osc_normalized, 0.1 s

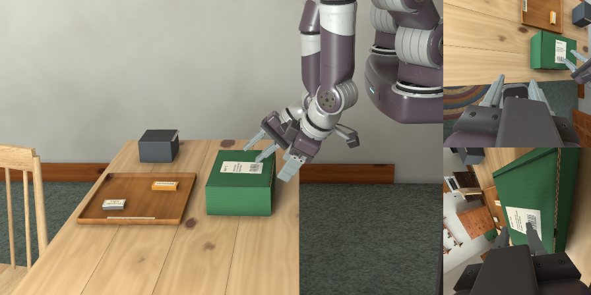R 453 -19 913, 74 -3 -67, -67 3 -74, 38. L 361 288 1002, 43 -36 -83, -20 -93 30, 53. Base. Camera 372 1487 1520, 10 -93 -36, -99 -9 -5

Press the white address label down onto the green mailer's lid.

[-0.037, -0.100, 0.076, -0.002, 0.004, 0.001, -0.32, 0.000, 0.000, 0.000, 0.000, 0.000, 0.000, -0.83, 0.000, 0.000, 0.000]
